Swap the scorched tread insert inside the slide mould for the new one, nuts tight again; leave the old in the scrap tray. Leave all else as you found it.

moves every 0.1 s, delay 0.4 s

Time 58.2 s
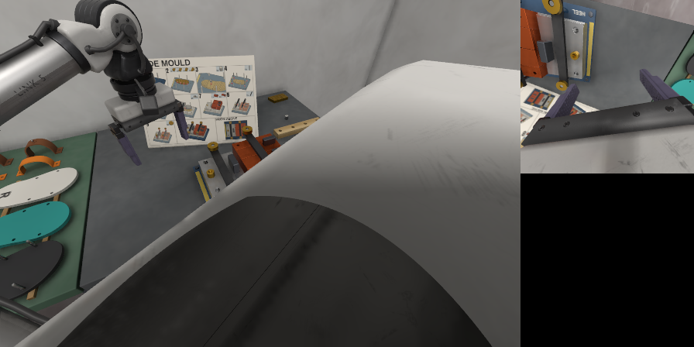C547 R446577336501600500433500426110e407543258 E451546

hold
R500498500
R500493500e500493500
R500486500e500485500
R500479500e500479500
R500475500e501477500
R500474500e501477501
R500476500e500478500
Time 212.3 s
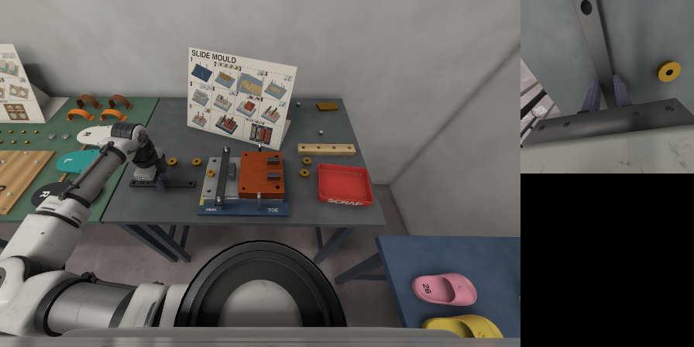C555 R418654342500600500503500600024e411588251 E500554

hold
hold
hold
hold
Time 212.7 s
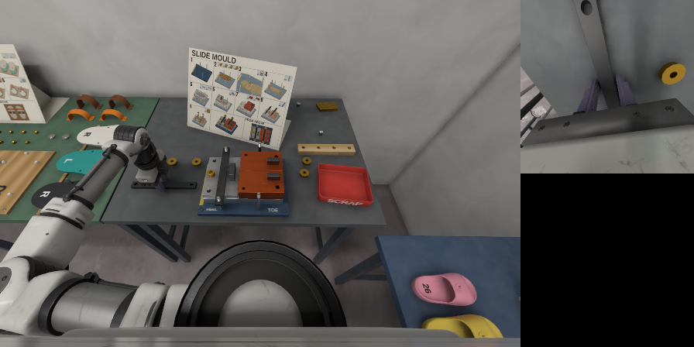C555 R418655342500600500503500600037e411588252 E500554

R501490500
R502479501500502500500
R508465502500507500500
R517458503500514500500
R531460505500525500500
R543468507499535500500e501482516
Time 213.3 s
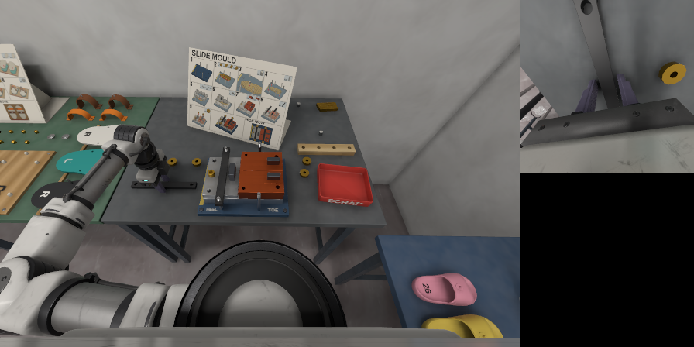C555 R418653342500600500503500600037e411587251 E500554

R552476510499543500500e502485520
R556480510499546500500e504486526
R557481510499547499500e505490527
R556481510499547499500e507490531
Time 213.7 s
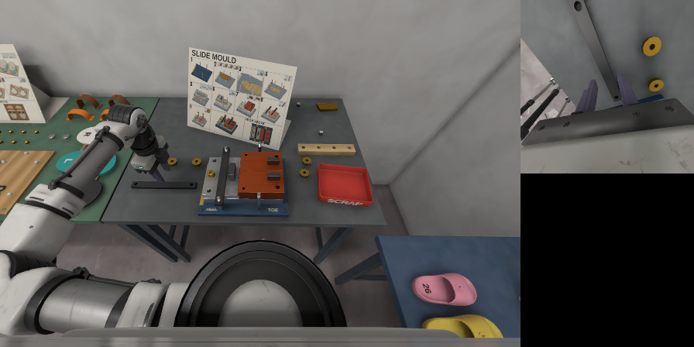C555 R427637343500600500529500596037e411579255 E500554

R551482509500543499500e507492530
R546485508500538500500e509493528
R537488506500531500500e508495523
R529492505500524500500e508497520
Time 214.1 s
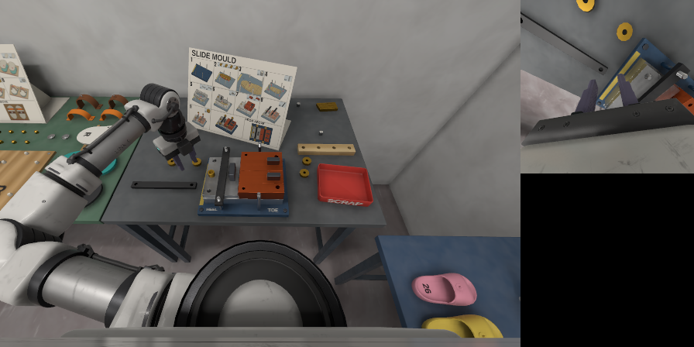C555 R450629347500600500582500557037e413574266 E500554

R519499503500515499500e505499512
R511507502500509499500e503503507
R504510501e501507503
R502510500500501500500e500507501
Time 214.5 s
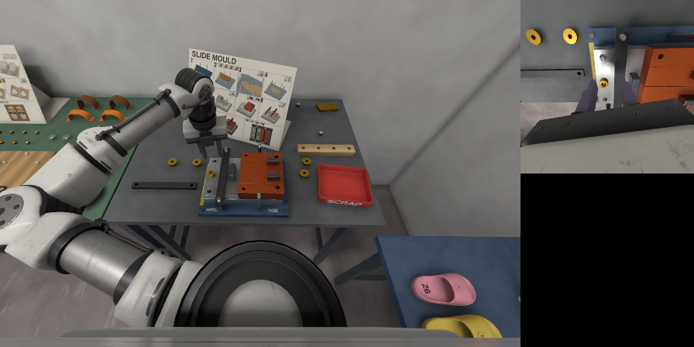C555 R468623350499600500600501509037e416572276 E500554

R500507500
R500504500
R499502500
hold
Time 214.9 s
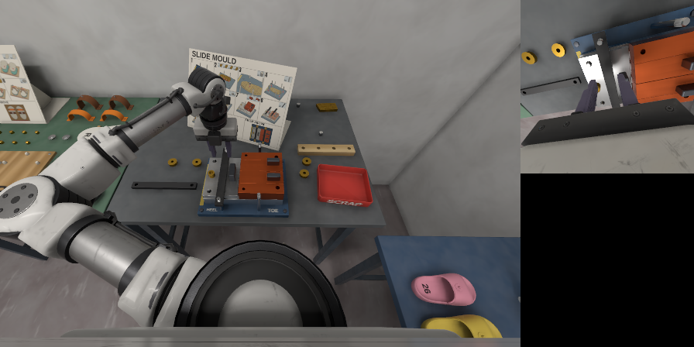C555 R472626350500600500600500497037e417574278 E500554

R500500500
hold
R500501500
R500508500
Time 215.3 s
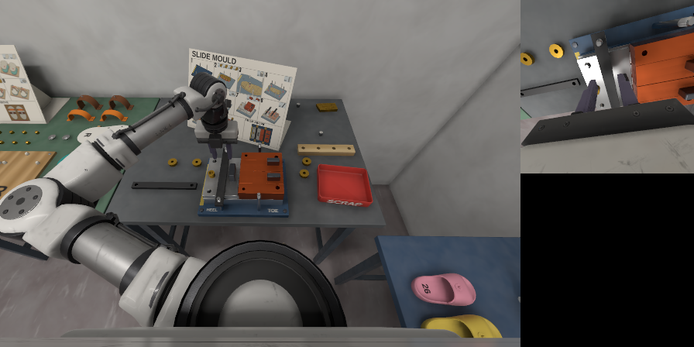C555 R472627350500600500600500497037e417575278 E500554

R500515501
R500521501
R500523500
R500518500
R500512500
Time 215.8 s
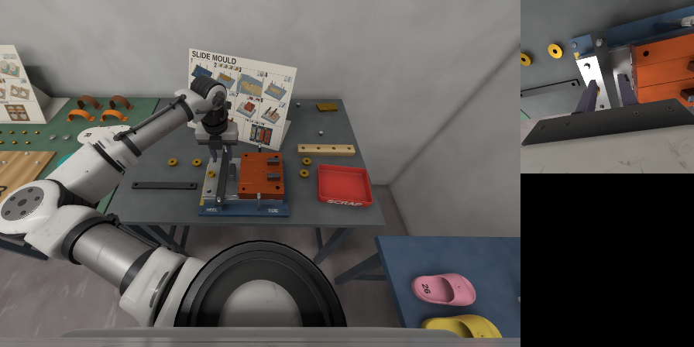C555 R472630350500600500600500498037e417577278 E500554

R500506500
hold
hold
R500500500500500500463
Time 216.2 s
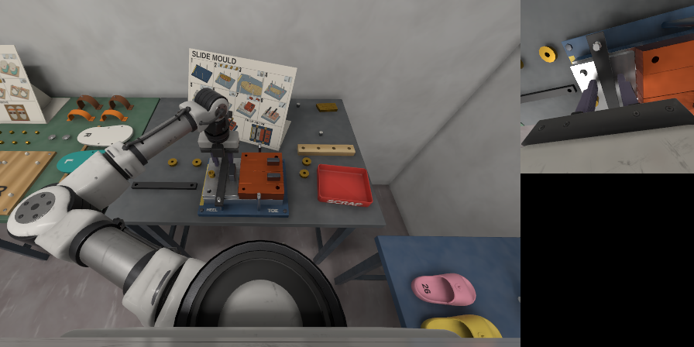C555 R472638351500600500600500498037e417581278 E500554

hold
hold
hold
hold
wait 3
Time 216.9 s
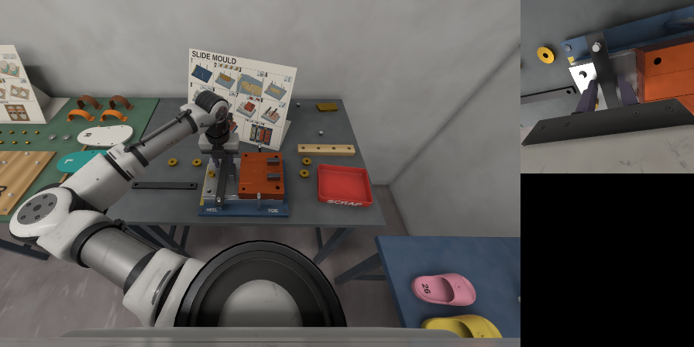C555 R472638351500600500600500498034e417581278 E500554

R500492500e500492501
R500482500
R499471500
R496466500499498500500
R486473501499490500500
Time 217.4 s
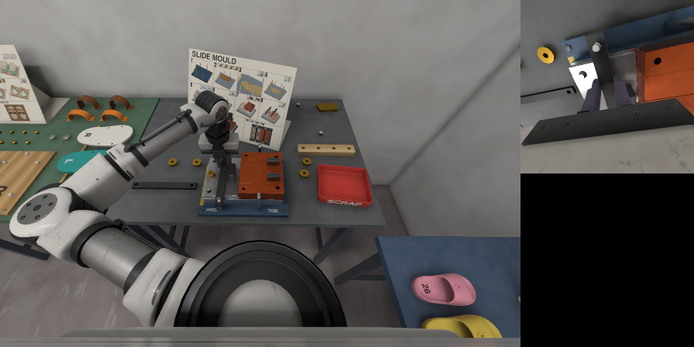C555 R472638351500600500600500498024e417581278 E500554

R475484502500482500500e496492490
R463493502500474500500
R454497503500469500500
R451499503499466500500
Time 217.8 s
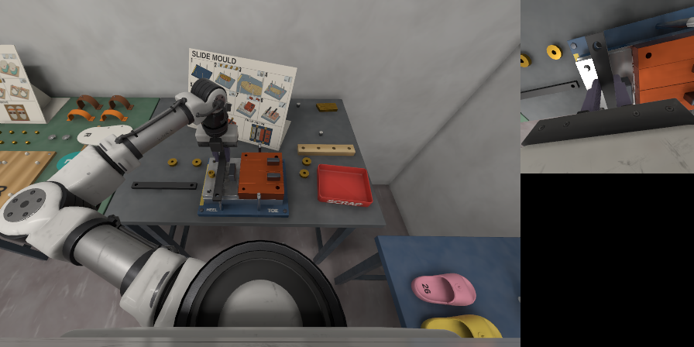C555 R471627351500600500600500500024e417575277 E500554

R451498503499465500500
R451498503500465500500
R451499503500466501500
R451499503500466500500
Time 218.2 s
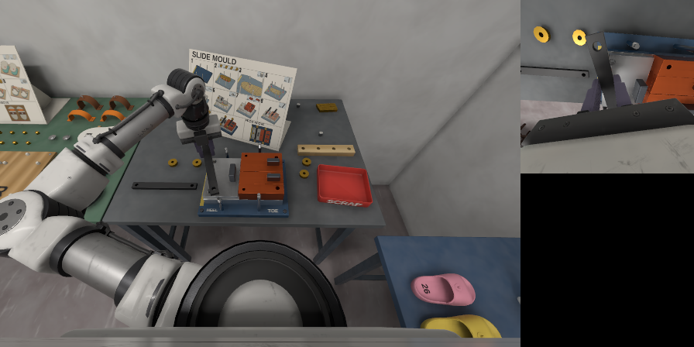C555 R455625352500600500592500538024e414575270 E500554

R451501504500466500500
R451509503500466500500e498492497
R454520503500467500500e499495498
R461533502500473500500e501510500
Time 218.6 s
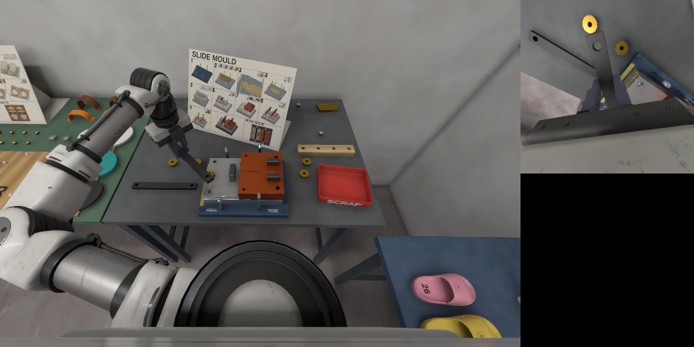C555 R434626354500600500562500578024e413577266 E500554

R472545502500480500500e501523502
R484547502500489500500e502522502
R493544500500495500500e502522502
R499529500
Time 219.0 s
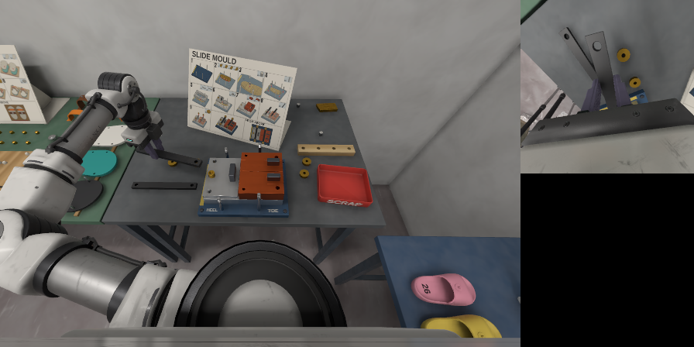C555 R414631356500600500518500598024e413576265 E500554

R501521499
R501514500
R501511500500500499513
R501506500
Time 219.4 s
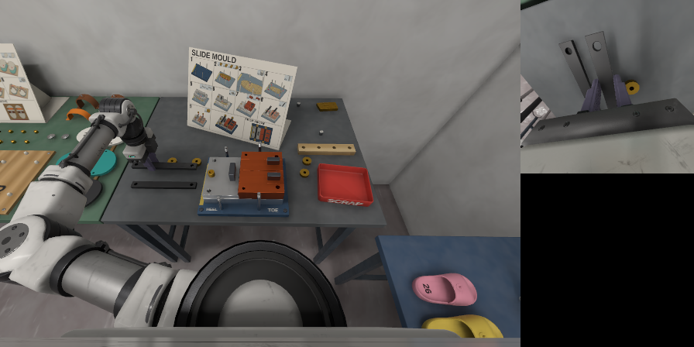C555 R408649356499600499502501600024e414585266 E500554

hold
hold
hold
hold
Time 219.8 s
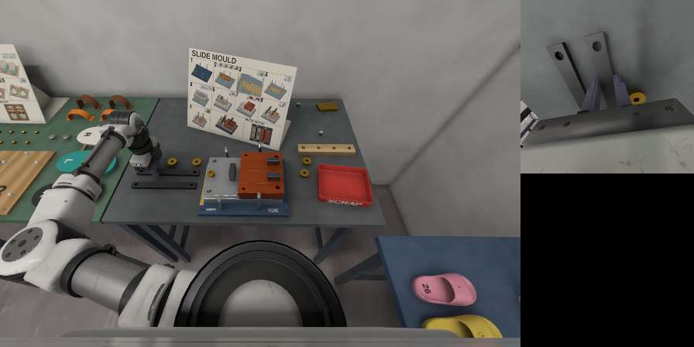C555 R408656356500600500503500600024e414588266 E500554

hold
hold
R500490500
R503477500500500500496
R512463498e497481495
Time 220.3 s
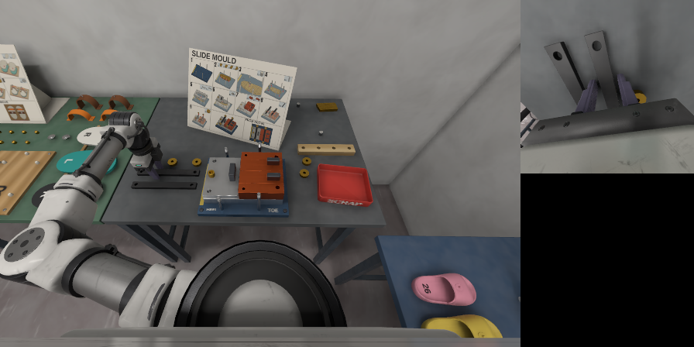C555 R408656356500600500503500600037e414588266 E500554

R523457495e496477493
R538462491e496481491
R551473489e497488491
R558479488e498491494
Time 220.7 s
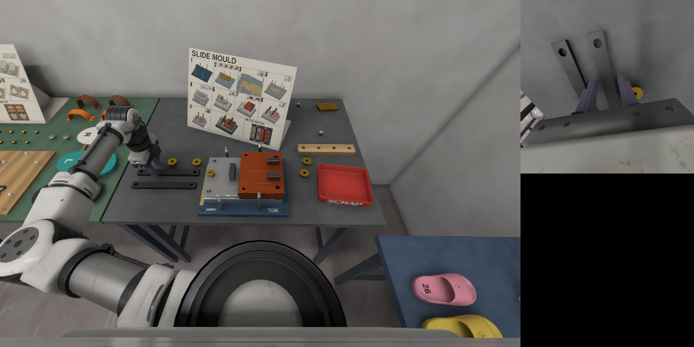C555 R411648356500600500503500600037e413585265 E500554

R559483487e500495500
R561486486e500495502
R561485487500500499500e502494508
R561487487e503494513
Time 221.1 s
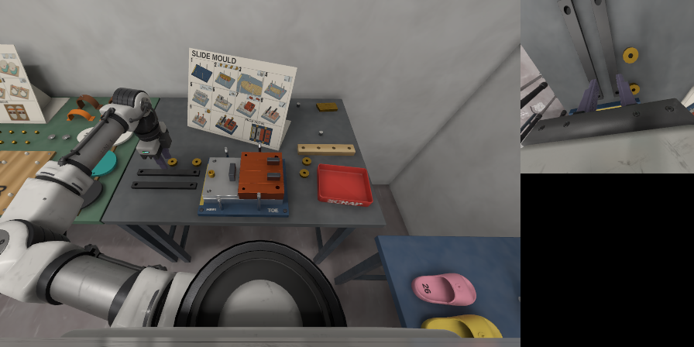C555 R429634351499600500503500600033e412577262 E500554

R561485488e504492517
R562487487e506496523
R561484487
R561485486
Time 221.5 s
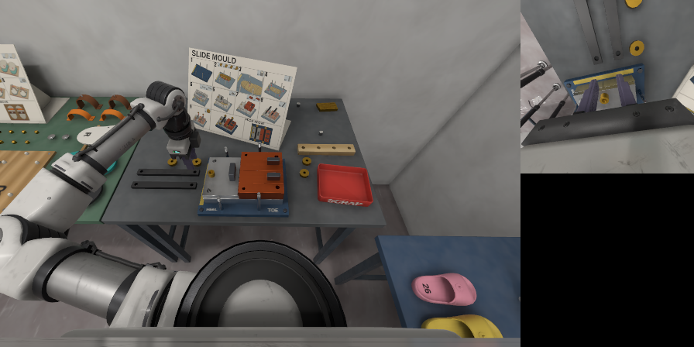C555 R454628345499600500503500600033e412576265 E500554

R561485487e513489533
R560486488e517484536
R557486488e519484536
R550488489
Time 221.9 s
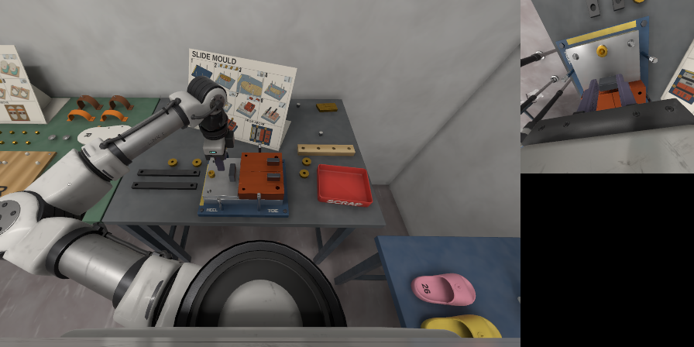C555 R479622339499600500503500600033e416573275 E500554

R541490491
R528499494500500499500
R516506497
R507510499
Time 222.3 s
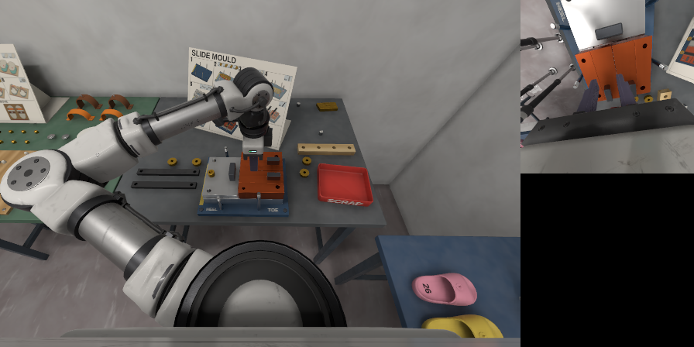C555 R502616334499600500503500600033e424566290 E500554

R502510500
R500507500
R500504500
R500502500
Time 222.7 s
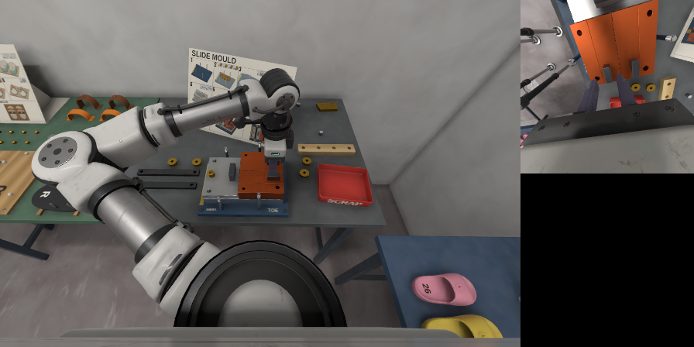C555 R510617332500600500503500600033e428567296 E500554

hold
hold
hold
R499508499
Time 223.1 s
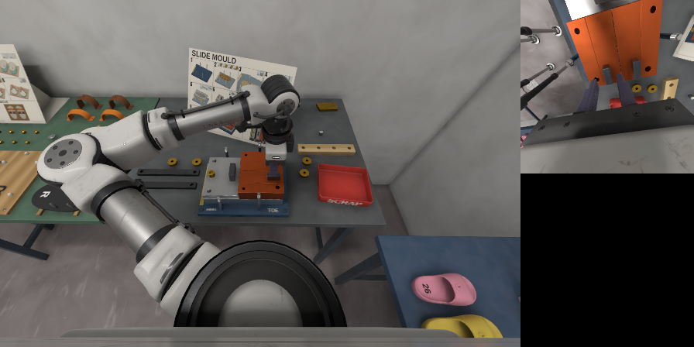C555 R511619332500600500503500600033e428568296 E500554

R499516499e498504498
R500522499500501500500
R500522500
R500518500
R500512500
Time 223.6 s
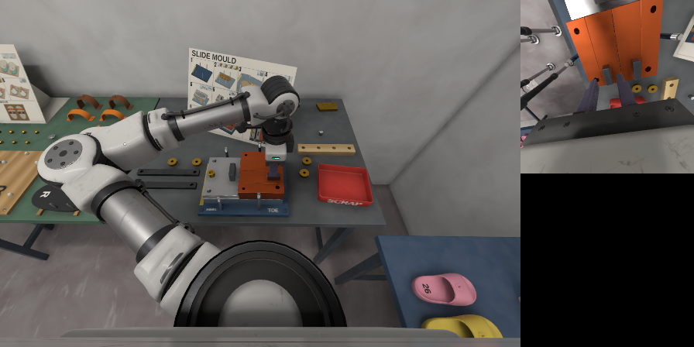C555 R510622332500600500503500600033e427570295 E500554

R500506500
hold
hold
R500500500500500500467
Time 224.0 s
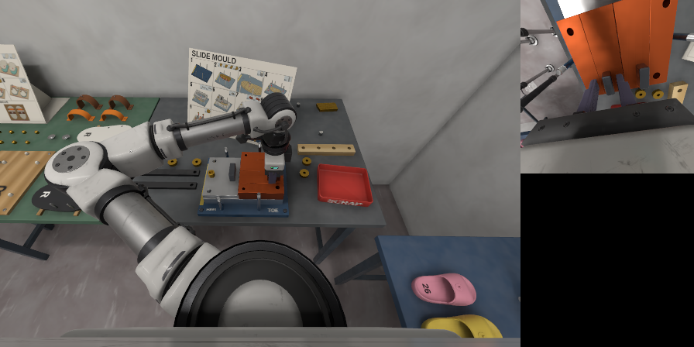C555 R510630332500600500503500600033e427573295 E500554

hold
hold
hold
hold
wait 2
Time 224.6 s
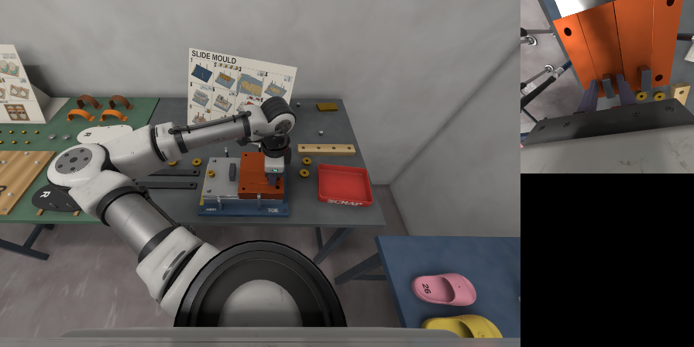C555 R510631332500600500503500600029e427574295 E500554

hold
R500492499
R500482499
R500467500
R499456500e502477501
